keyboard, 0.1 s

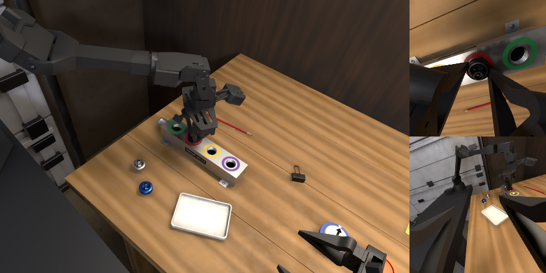R 173 415 150, -77 11 63, 63 3 77, 66. L 27 556 498, 1 100 -1, -33 1 95, 31. Camera 610, 7 74 66, 100 -9 0

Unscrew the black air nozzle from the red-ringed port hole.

L> w1 q12 x4
